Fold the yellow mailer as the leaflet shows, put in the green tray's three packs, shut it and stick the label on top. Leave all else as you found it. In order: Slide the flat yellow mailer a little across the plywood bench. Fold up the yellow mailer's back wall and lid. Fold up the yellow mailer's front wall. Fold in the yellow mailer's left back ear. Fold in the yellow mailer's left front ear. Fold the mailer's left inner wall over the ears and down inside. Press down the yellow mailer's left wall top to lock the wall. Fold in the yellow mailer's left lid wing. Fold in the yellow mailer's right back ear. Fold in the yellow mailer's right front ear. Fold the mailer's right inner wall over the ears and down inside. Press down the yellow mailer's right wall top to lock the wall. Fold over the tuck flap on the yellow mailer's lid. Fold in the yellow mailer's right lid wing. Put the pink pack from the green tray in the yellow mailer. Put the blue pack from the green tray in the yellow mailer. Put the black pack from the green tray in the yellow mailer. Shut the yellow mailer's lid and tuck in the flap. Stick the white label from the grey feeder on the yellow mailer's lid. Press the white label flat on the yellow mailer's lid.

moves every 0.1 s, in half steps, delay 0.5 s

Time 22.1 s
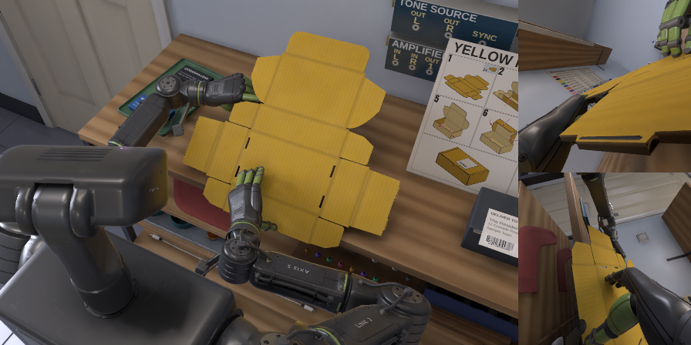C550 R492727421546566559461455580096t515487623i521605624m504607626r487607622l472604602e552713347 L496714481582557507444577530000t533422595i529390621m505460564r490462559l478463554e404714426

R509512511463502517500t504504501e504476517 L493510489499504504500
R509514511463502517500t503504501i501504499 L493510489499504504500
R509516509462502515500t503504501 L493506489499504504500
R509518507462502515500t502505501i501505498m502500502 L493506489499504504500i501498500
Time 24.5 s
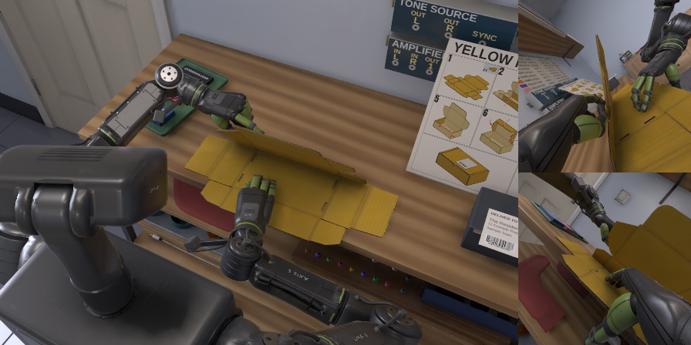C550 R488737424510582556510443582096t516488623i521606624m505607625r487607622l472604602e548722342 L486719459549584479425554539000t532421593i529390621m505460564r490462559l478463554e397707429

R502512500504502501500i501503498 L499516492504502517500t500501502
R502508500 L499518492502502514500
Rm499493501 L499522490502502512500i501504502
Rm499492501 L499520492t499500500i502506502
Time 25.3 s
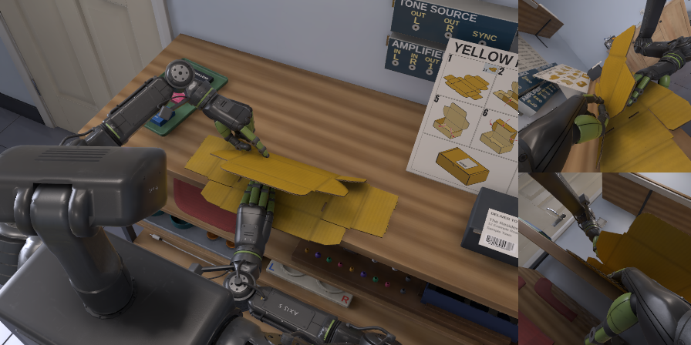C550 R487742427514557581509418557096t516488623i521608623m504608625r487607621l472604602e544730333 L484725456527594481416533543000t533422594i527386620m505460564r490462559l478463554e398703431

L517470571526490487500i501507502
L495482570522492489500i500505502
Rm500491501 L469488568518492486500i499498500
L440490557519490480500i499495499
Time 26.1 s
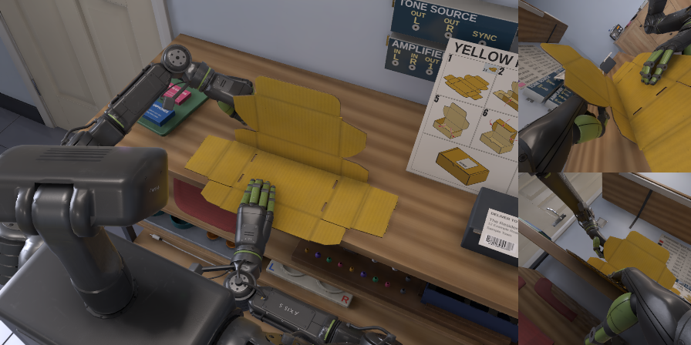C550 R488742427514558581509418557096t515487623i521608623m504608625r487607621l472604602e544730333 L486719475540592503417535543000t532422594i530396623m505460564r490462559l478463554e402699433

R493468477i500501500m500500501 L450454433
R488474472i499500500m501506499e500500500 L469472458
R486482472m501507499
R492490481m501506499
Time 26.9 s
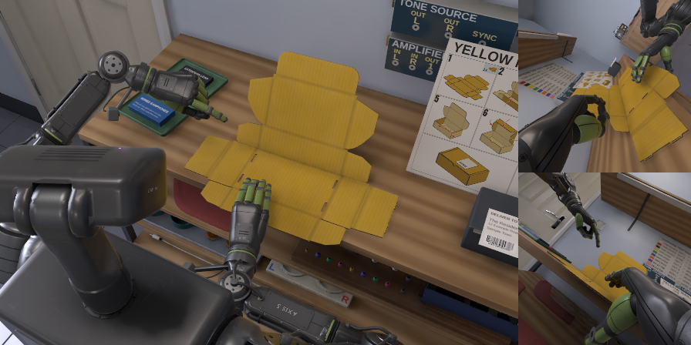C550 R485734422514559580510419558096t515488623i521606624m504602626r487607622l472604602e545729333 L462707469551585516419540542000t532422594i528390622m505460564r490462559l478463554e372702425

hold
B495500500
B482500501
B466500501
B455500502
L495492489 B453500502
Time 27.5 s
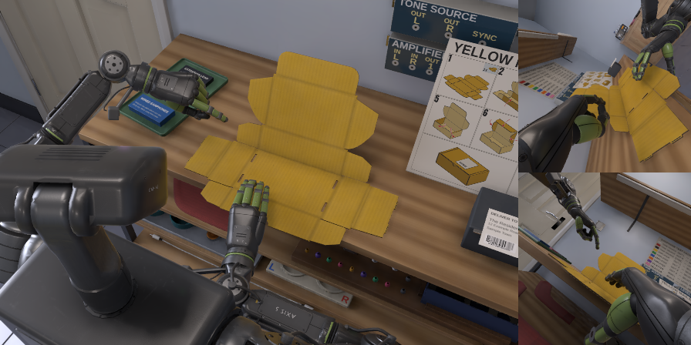C550 R484734420514559580510419558096t515488623i521606624m504606626r487607622l472604602e545730332 L462707469551585515419541542000t532422594i528390622m505460564r490462559l478463554e372702425

B460500502
R505502507 B473500501
hold
hold
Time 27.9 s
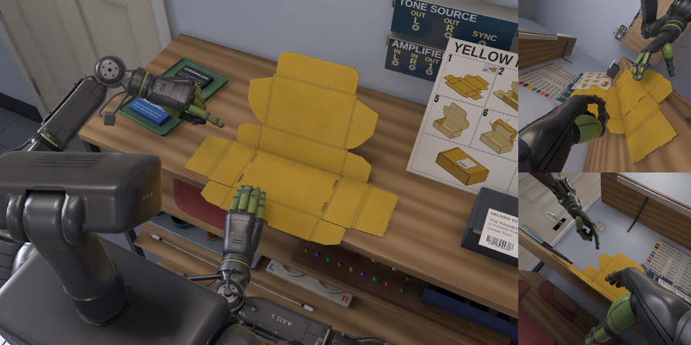C550 R480734412513559580510419558096t515488623i521606624m504606626r487607622l472604602e538730321 L457708460550585515419541542000t532422594i528390622m505460564r490462559l478463554e365702413

hold
hold
hold
hold
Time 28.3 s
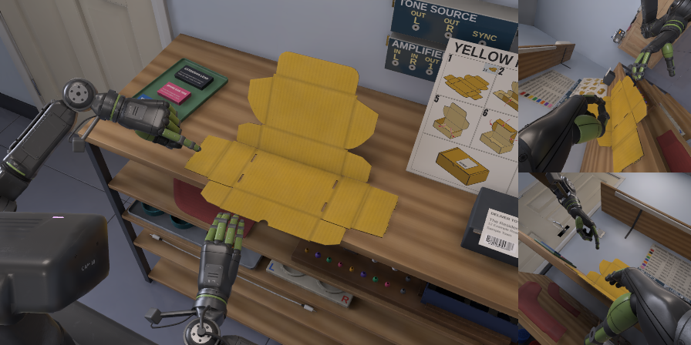C550 R471733397513558580509419558096t515488623i521606624m504606626r487607622l472604602e532730311 L448707445551585516419541542000t532422594i528390622m505460564r490462559l478463554e359702402

hold
hold
hold
hold
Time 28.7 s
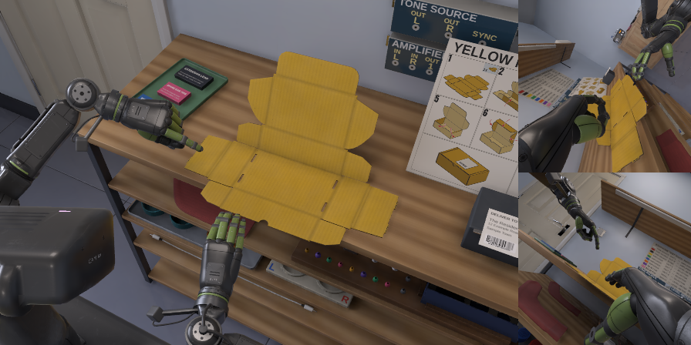C550 R472734399513559580510419558096t515488623i521606624m504606626r487607622l472604602e533730311 L450708447550585516419541542000t532422594i528390622m505460564r490462559l478463554e359702402

hold
hold
hold
hold
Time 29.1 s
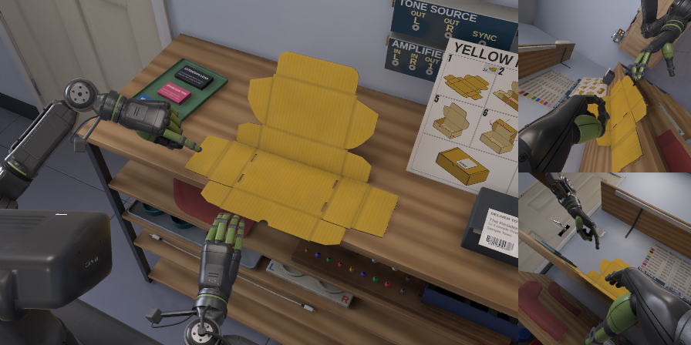C550 R472734399513559580509419558096t515488623i521606624m504606626r487607622l472604602e532730311 L449707447550585516419541542000t532422594i528390622m505460564r490462559l478463554e359702402

R515480508484500500500 L496500483496492503500
R528464516470500500500 L492504469491484507500
R532456516464500501500 L491504464489480509500
R532456518464500501500e524452548 L493504465489482511500
R530458518464498499500 L493504465489482511500
R532460518462498499500 L493502465491482509500
R532458518462500501500 L493502465491482509500
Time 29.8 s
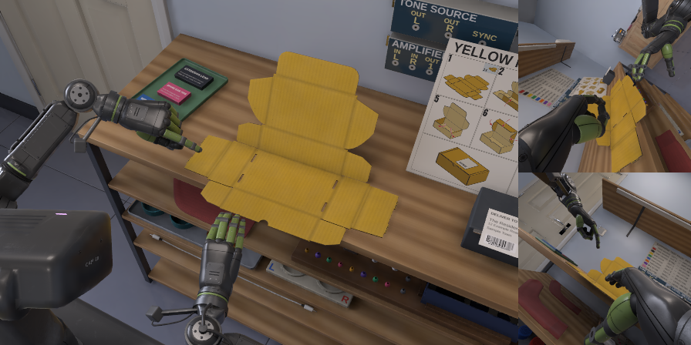C550 R473732399513563577510422562096t515488623i521606624m504606626r487607622l472604602e533729312 L449708446549586516417540539000t532422594i528390622m505460564r490462559l478463554e358702402

R530458518464500501500 L493504465489480509500
R530462520464500501500 L495504465489480509500
R531466522464498501500 L499504466489482509500
R527472524468494500500 L502510466491482505500
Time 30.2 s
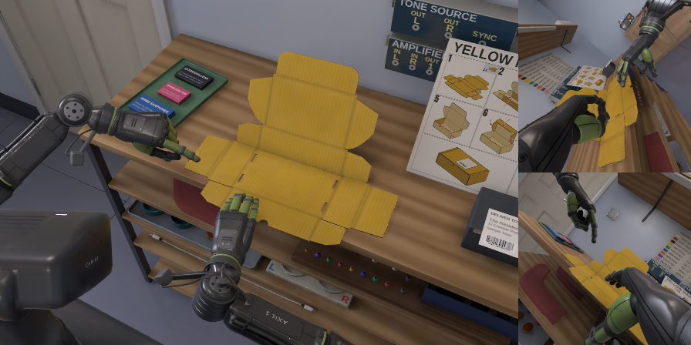C550 R480724403513581557509442581096t515488623i521606624m504606626r487607622l472604602e538719322 L446709438540590515410536523000t532422594i528390622m505460564r490462559l478463554e350700398

R523478523476488499500 L507516465494480501500
R519486521486478498500e514468504 L513522463494478497500
R516492518494468497500 L517524466495478493500
R516498516499464496500 L519526466497478494500
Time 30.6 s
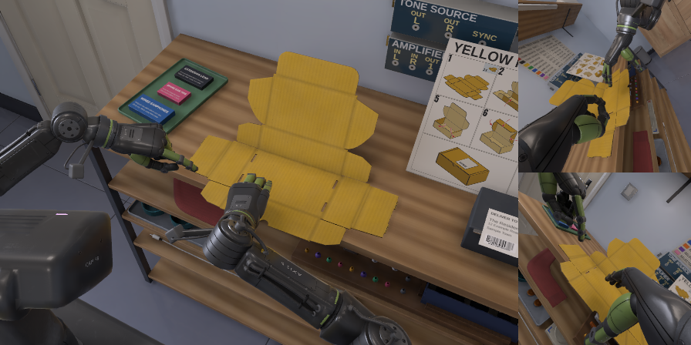C550 R487716407512594531509468594096t515488623i521606624m504606626r487607622l472604602e540707331 L444711431531594513405531506000t532422594i528390622m505460564r490462559l478463554e344697396

R516500518501464496500 L519526464497478496500
R513500522501464496500 L521526464497478494500
R513502522499464496500 L521528464497478494500
R511502522498464498500 L521526464495478493500
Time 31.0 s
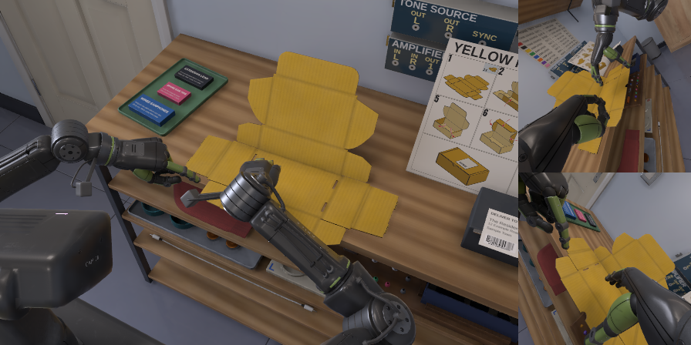C550 R493712413511599513496487599096t515488623i521606624m504606626r487607622l472604602e543697335 L446715423528595512405530487000t532422594i528390622m505460564r490462559l478463554e340696392

R513502522498464498500 L523526467497478494500
R513502522499464496500 L523526467497478496500
R511502522501464496500 L525526467497478496500
R511502522501464496500 L528530469499478492500
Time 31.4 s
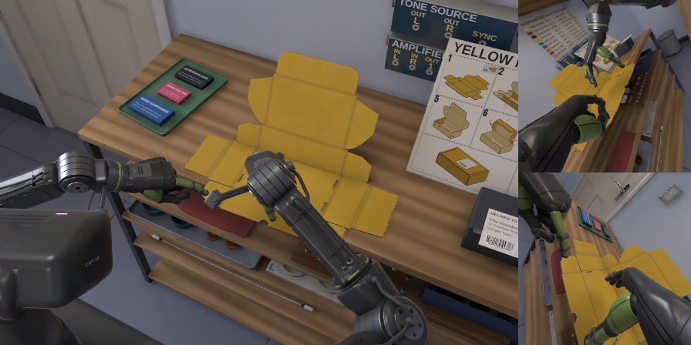C550 R495712417510598515471489595096t515488623i521606624m504606626r487607622l472604602e545696334 L450721417530594515410533472000t532422594i528390622m505460564r490462559l478463554e341700390

R514504520499464496500 L530534470501480490500
R512504520499464496500 L536538472506484487500
R509506521499464496500 L542542475508488483500
R510510528499466496500 L541544477511488481500
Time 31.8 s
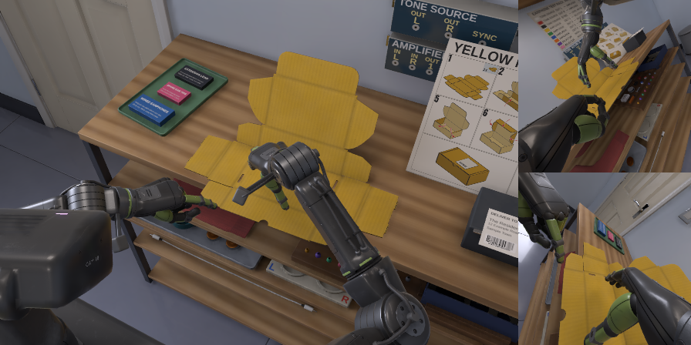C550 R498713422509598515446492584096t515488623i521606624m504606626r487607622l472604602e545694335 L454727409532593517418536456000t532422594i528390622m505460564r490462559l478463554e346712387

R511518536498472498500 L541542481510488483500e532552428
R509536554500484498500 L541538493508490485500e533538446
R507550566 L537532507506494489500e531528464
R504536543 L521518507503496494500e519516480
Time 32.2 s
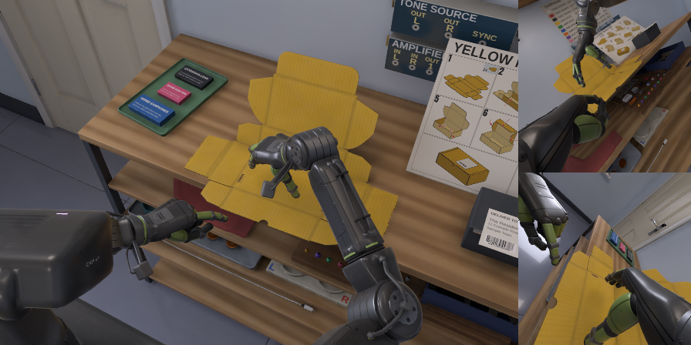C550 R501715428507598517422495563096t515488623i521606624m504606626r487607622l472604602e540691341 L463736403538589523430545444000t532422594i528390622m505460564r490462559l478463554e356731373

R502510512 L506504503502498498500e505504493
Le500500498
hold
R500500498500500500500
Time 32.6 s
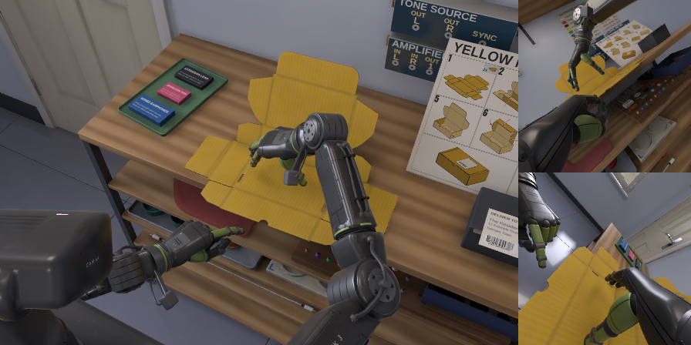C550 R503720436505598517413496549096t515488623i521606624m504606626r487607622l472604602e533689347 L471744401546583531440555442000t532422594i528390622m505460564r490462559l478463554e361739362

hold
hold
L500498500
hold
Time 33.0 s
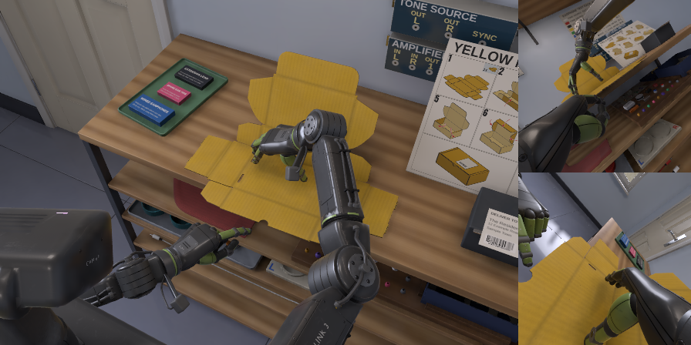C550 R503724442506598517413497549096t515488623i521606624m504606626r487607622l472604602e528688351 L474746402548581533442557442000t532422594i528390622m505460564r490462559l478463554e364741360

hold
hold
hold
hold
R503510496500498500500 L509496509
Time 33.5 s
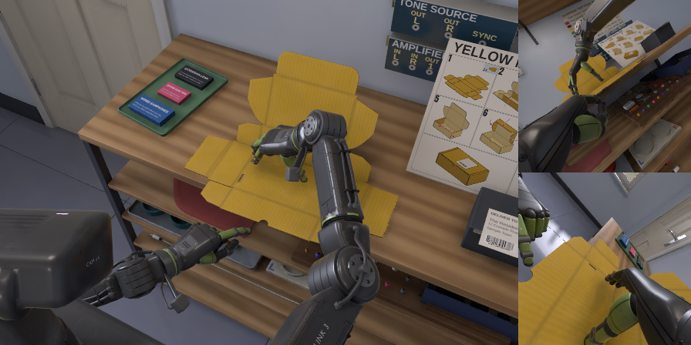C550 R503725442506598517413497549096t515488623i521606624m504606626r487607622l472604602e528688351 L474746402548581533442557442000t532422594i528390622m505460564r490462559l478463554e364741360

R504522497 L520494519500498500500
R506528497500498500500 L523494521500496500500
R507526495500496500500 L522492519
R505518495 L511472508500498500500
L502450498498498502500
Rt501502501 L504440501i501498499
L508440513498500502500
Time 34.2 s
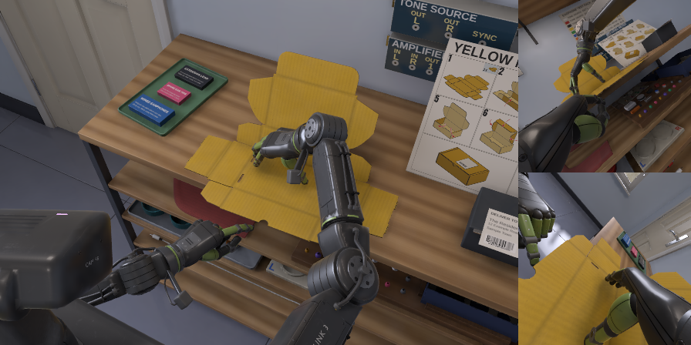C550 R504727442505598517412497548096t515488623i521606624m504606626r487607622l472604602e527689351 L476746404547581533443557442000t532422594i528390622m505460564r490462559l478463554e366741362

R504518497 L512444528498502502500
Rt504503501i501499500 L515452538497504504500i500493498
L518464549495504507500
Rt505503501 L519474553492504511500i499492497
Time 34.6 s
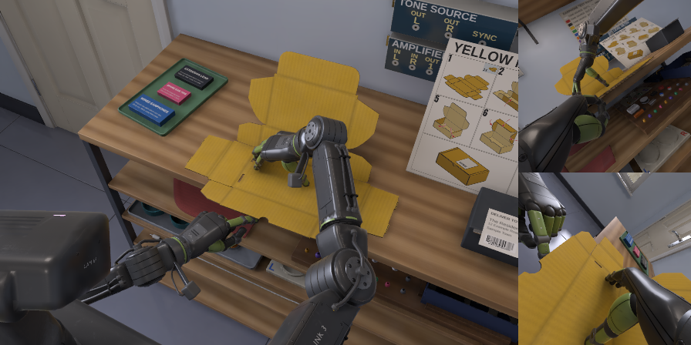C550 R504729442506598517411497546096t514486622i521606624m504606625r487607622l472604602e527689351 L478739406546582533443556440000t532422594i528395623m505460564r490462559l478463554e372741367

Rt506503502 L519484553491502519500e536460565
Rt507503502 L518494551488502527500i498492497
Rm501500500 L516506545486502528500i498490496
Rt508503501 L513512538486500528500
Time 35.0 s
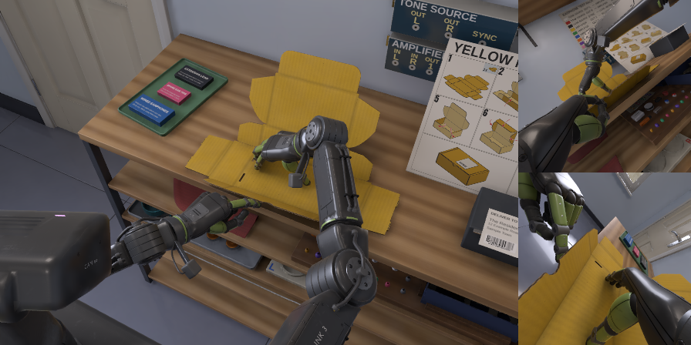C550 R504729442506598518412497547096t512487622i520606624m504606625r487607622l472604602e527690351 L481730411545584531441554440000t532422594i529396623m505460564r490462559l478463554e377738375

L509510523491500519500i498491496
Rt509504502i500499500 L501504506497498506500
Rt510505502i501497501m501499500 L487494478501496496500i498494497
Rt511505502i501496501 L476482450503496490500i498495498
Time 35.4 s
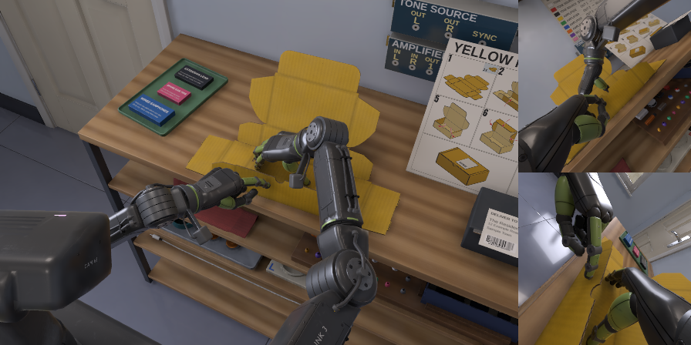C550 R504729442506598518411497546096t512487622i521606624m504607625r487607622l472604602e527690351 L485727422531592523431539439000t532422594i530393622m505460564r490462559l478463554e387728391

Rt511506502i500494502 L467484429503498492500i499499500
Rt511506502i500493502 L464494425i499501501
Rt512507503i500491503 L476500450i501504502
L492502481i501505502
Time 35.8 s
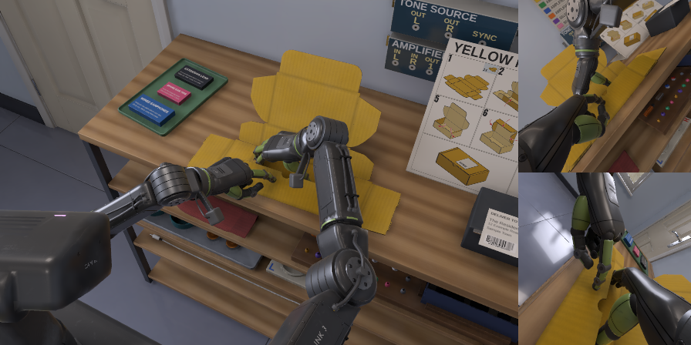C550 R504729442506598518411497546096t511486622i521605624m503607625r487607622l472604602e527689351 L486727425523596519427530439000t532422594i529388620m505460564r490462559l478463554e390725394

Ri500491502 Li501505502
Rt512508503i500491502
Ri500491502
Ri500491502
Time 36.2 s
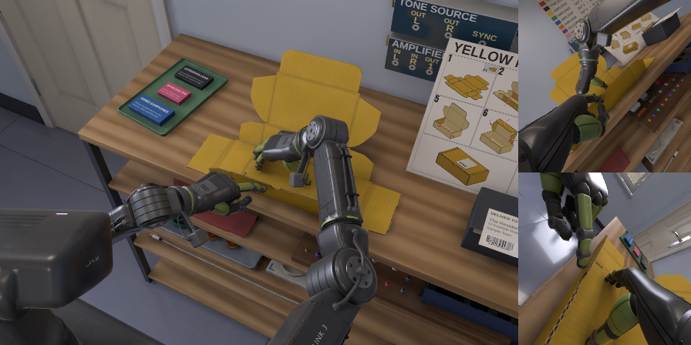C550 R504729442506598518411497546096t513486622i521604624m504606625r487607622l472604602e527689351 L479725412528594521429535439000t532422594i527384619m505460564r490462559l478463554e384730389

Rt512508503i500490502
hold
Rt512509503i500490502
hold
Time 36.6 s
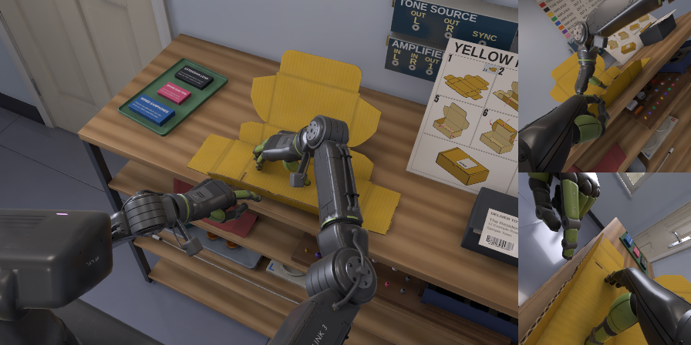C550 R504729442506598518411497546096t514487622i521602625m504606625r487607622l472604602e527689351 L478725409528594521429534438000t532422594i528390621m505460564r490462559l478463554e384730388

hold
L461490507
R503514490 L419482516
R508496469498506502500i501491502 L403480519
R509480445496508503500 L405480520e392460496
R493482429496510503500t506504501i501502500 L407480516492506499500
R470490421496512503500t496497499i500512498 L408478510484514500500
R461496426t491494498i500513497e541524453 L406480508480518499500
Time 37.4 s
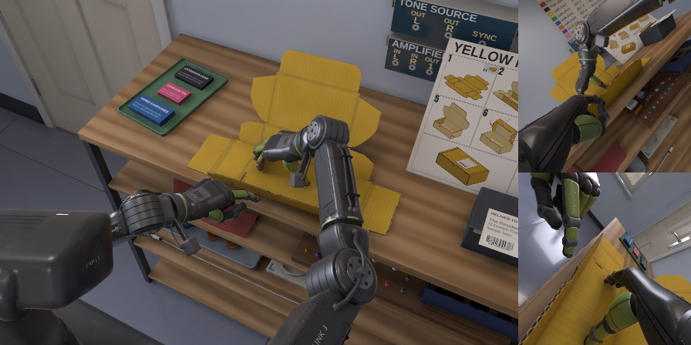C550 R505729442505598518411497546096t515488623i520599626m504606625r487607622l472604602e527689351 L472724411527594521429534438000t532422594i528390621m505460564r490462559l478463554e375728388

R466498439t492493497 L408482508476522497500
R469498447t494495498i500504499 L410482510474524497500e405404459
R469500447t497496499 L418480509476520499500e433426461
R469500445t498498500 L451486504484512498500e469462478
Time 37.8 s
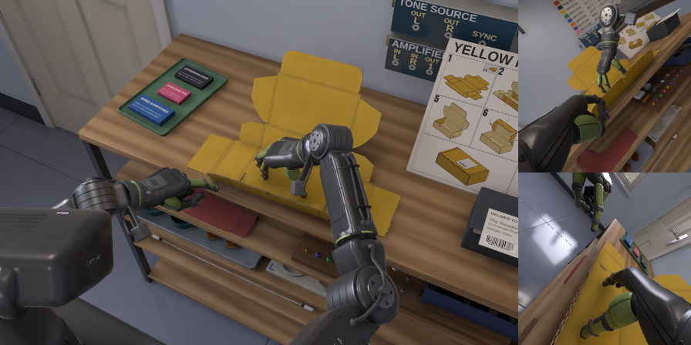C550 R505726432505599515413497550089t526495625i521592627m504606625r487607622l472604602e536694343 L454721415528594518428533439000t532422594i528390621m505460564r490462559l478463554e356721387

R473500448
R484500468t501501500
R495496491 L502498500
R507482511498504502500 L508500513494496499500
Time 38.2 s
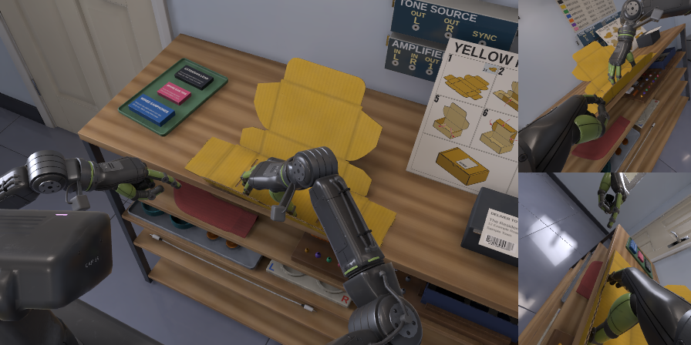C550 R495726417505599514415497553096t516488623i521605624m504606625r487607622l472604602e544699333 L431716417531595495418523447000t532422594i528390621m505460564r490462559l478463554e328697378

R512464520498510502500 L517502526490492497500
R510450517496518501500 L522502533491490495500
R507442511494526501500 L522500533491488495500
R505438507494528501500 L520500533491488495500
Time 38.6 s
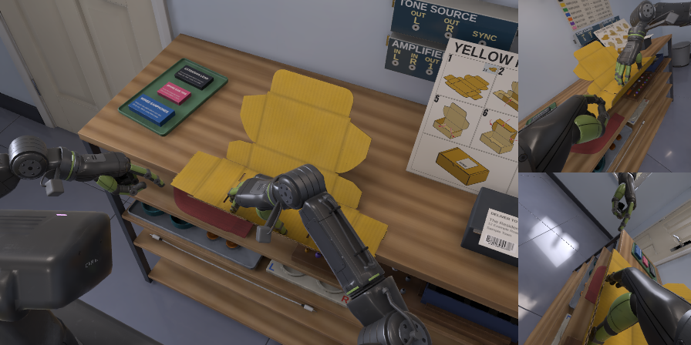C550 R491726408505599514415497553096t514487622i521605624m504606625r487607622l472604602e546701330 L427715417531594489417521449000t532422594i528390621m505460564r490462559l478463554e327696377

R504442503494528499500 L520500533491490495500
R507464493494530501500 L522500531491490495500
R510488485496532501500 L522500531491488495500
R513498481496532501500 L522498533493488495500
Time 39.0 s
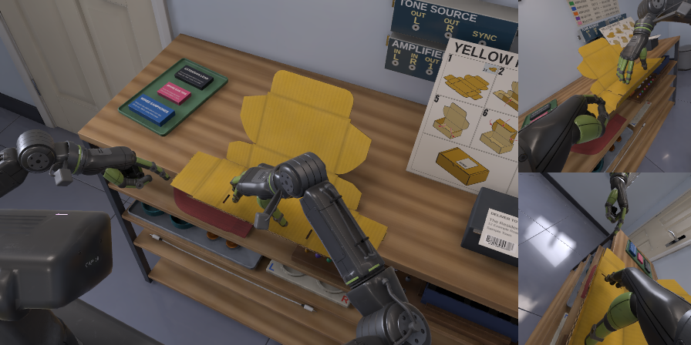C550 R492718412505599510421498561096t515488623i521605625m504606625r487607622l472604602e545695334 L431716423534593485420520443000t532422594i528390621m505460564r490462559l478463554e332699382

R511498481494532503500 L522498533493488495500
R510498483494532503500 L522500533491488495500
R508498485496532501500 L522500533491490495500
R508496485496532501500 L522498533491490493500
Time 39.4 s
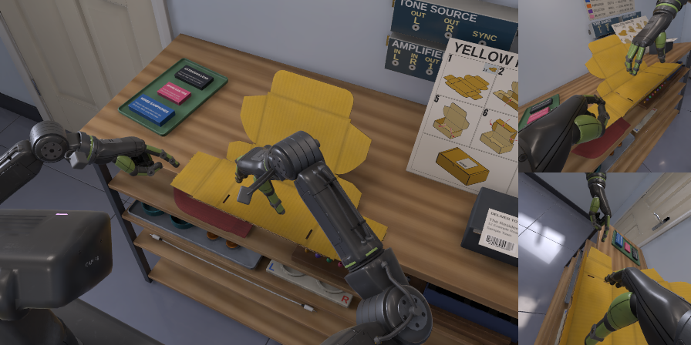C550 R494709412506600504437501578096t515488623i521605625m504606625r487607622l472604602e546690335 L435716431539590480426518435000t532422594i528390621m505460564r490462559l478463554e339704387

R508496487494532501500 L520498529493490495500
R508498489494532501500 L512498518496492497500
R504504488496530503500
R505518491496526501500
